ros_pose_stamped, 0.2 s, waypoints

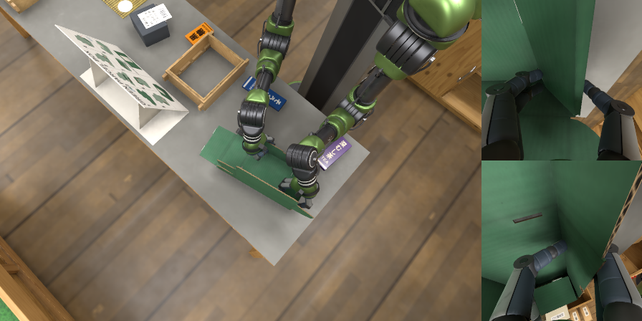R 399 167 20, -40 22 -89, -86 -42 29, 0, tips 0 1 140, 12 12 145, -12 16 147. L 430 363 47, 27 3 -96, -28 96 -5, 56, tips 0 37 145, 12 -37 147, -12 -36 146. Base. Camera 727 406 1167, -19 -22 -96, -84 53 5
right_pose: {position: {x: 0.3993, y: 0.1672, z: 0.0203}, orientation: {x: 0.809, y: -0.538, z: -0.235, w: 0.022}}
right_gripper: {position: 0.0000}
right_thumb: {thumb_x: 0.0000, thumb_y: 0.0008, thumb_z: 0.1403}
right_index: {index_x: 0.0115, index_y: 0.0124, index_z: 0.1451}
right_middle: {middle_x: -0.0115, middle_y: 0.0159, middle_z: 0.1468}
left_pose: {position: {x: 0.4295, y: 0.3633, z: 0.0467}, orientation: {x: -0.144, y: 0.980, z: -0.003, w: 0.136}}
left_gripper: {position: 0.0560}
left_thumb: {thumb_x: 0.0000, thumb_y: 0.0369, thumb_z: 0.1453}
left_index: {index_x: 0.0115, index_y: -0.0366, index_z: 0.1465}
left_middle: {middle_x: -0.0115, middle_y: -0.0358, middle_z: 0.1464}
base: {forward: 0.0000, left: 0.0000, turn_left: 0.000}

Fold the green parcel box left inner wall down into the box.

right_pose: {position: {x: 0.3992, y: 0.1672, z: 0.0199}, orientation: {x: 0.809, y: -0.538, z: -0.236, w: 0.023}}
right_thumb: {thumb_x: 0.0000, thumb_y: 0.0127, thumb_z: 0.1333}
right_index: {index_x: 0.0115, index_y: -0.0046, index_z: 0.1370}
right_middle: {middle_x: -0.0115, middle_y: 0.0017, middle_z: 0.1417}
left_pose: {position: {x: 0.4252, y: 0.3600, z: 0.0476}, orientation: {x: -0.171, y: 0.976, z: -0.003, w: 0.136}}
left_gripper: {position: 0.0559}
left_thumb: {thumb_x: 0.0000, thumb_y: 0.0375, thumb_z: 0.1454}
left_index: {index_x: 0.0115, index_y: -0.0350, index_z: 0.1464}
left_middle: {middle_x: -0.0115, middle_y: -0.0353, middle_z: 0.1464}
base: {forward: -0.0001, left: 0.0000, turn_left: 0.000}
